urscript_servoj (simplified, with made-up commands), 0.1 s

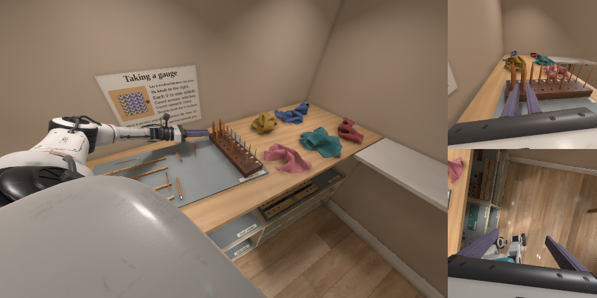R joints 6 114 34 134 -50 91 -109, 274 -280 331, 15 4 -99, -29 -95 -8, 128. L joints 31 77 -65 57 21 51 -112, 544 556 96, 88 -42 -23, -38 -90 20, 17. Torso joints 387. Base. Head 42 41. Camera 132 57 544, 56 51 -66, 67 -74 0
right: servoj([0.1081, 1.9955, 0.5913, 2.3427, -0.8712, 1.5964, -1.9051])
right: rq_move(0)
left: servoj([0.5326, 1.3431, -1.1319, 0.9929, 0.3596, 0.8944, -1.9479])
left: rq_move(222)
set_torso([0.387])
set_base([0.000, 0.000, 0.0000])
set_head([0.7397, 0.7193])

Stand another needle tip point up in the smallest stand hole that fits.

left: servoj([0.4743, 1.4474, -1.1342, 1.1492, 0.4691, 0.7792, -1.8780])
left: rq_move(227)
set_base([0.000, 0.000, -0.0003])
set_head([0.7377, 0.7196])
